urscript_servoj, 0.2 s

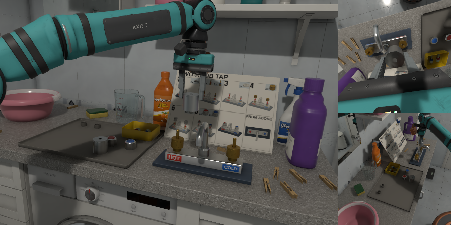R joints 33 13 65 0 102 -38, 654 -382 233, 0 1 -100, -9 100 1, 49. Camera -70 -622 381, 89 38 -26, 40 -91 4
servoj([0.5748, 0.2250, 1.1317, 0.0079, 1.7848, -0.6640])
rq_move(142)

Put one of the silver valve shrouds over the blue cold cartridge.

servoj([0.6568, 0.3604, 0.9176, 0.0016, 1.8613, -0.7431])
rq_move(162)
